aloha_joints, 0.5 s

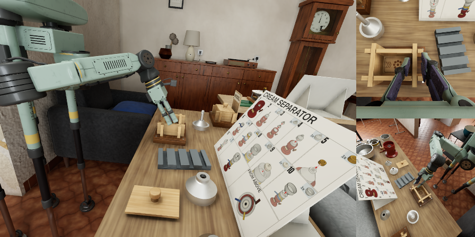R joints 83 94 -74 136 -100 79 55, 665 -82 107, 52 0 -85, 0 -100 0, 26. Torso joints 541. Base. Camera 692 -746 368, 0 93 -37, 99 4 10
[1.451, 1.649, -1.285, 2.368, -1.750, 1.386, 0.953, 0.22, 0.541, 0.000, 0.000, 0.000]

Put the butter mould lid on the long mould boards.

[1.572, 1.680, -1.252, 2.345, -1.793, 1.438, 1.056, 0.30, 0.541, 0.000, 0.000, 0.000]
